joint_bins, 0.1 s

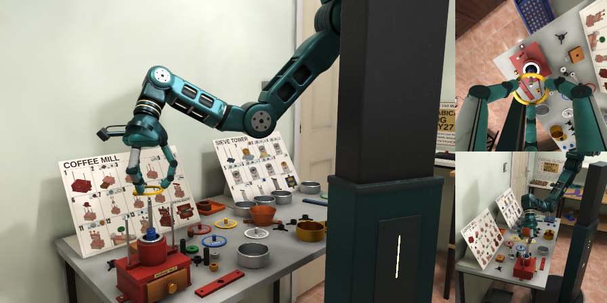R joints -86 36 83 33 -94 132, 56 516 262, 0 0 -100, 81 -59 0, 52, tips 0 -32 152, 30 18 152, -31 18 152. Torso joints 795. Base. Camera -766 576 481, 94 -29 -18, -30 -95 -2

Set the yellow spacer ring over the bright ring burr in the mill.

128 127 126 128 130 127 64 128 128 128 128 128 128 128 128 128 128 128 128 128
